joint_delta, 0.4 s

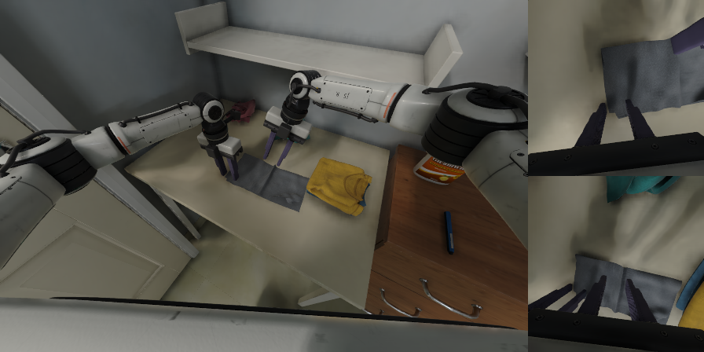R joints 89 8 -102 53 -71 71 -119, 578 -5 865, -2 26 -96, -34 -91 -24, 42. L joints 72 27 -79 75 77 -86 21, 542 149 814, -1 -6 -100, -43 -90 5, 42. Torso joints 347. Base. Head 3 52. Camera 145 4 1310, 62 3 -78, 5 -100 0

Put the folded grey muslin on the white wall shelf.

R499499500497500501498500 L496498499496497504499496 B500500500 E500500
